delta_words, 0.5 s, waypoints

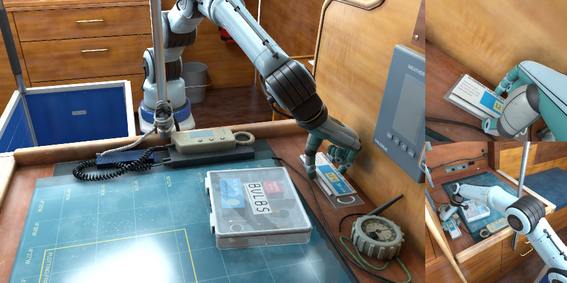R 263 524 748, 0 100 0, 97 0 23, 35, tips 18 19 148, 17 91 149, 7 53 76, -12 49 68, -26 50 61. Camera 550, 0 51 86, 100 0 0

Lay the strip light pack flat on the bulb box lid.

R left 25 up 62 near 16 cw 14 close 15t501517498i502483497m500500500r500502498l501500500
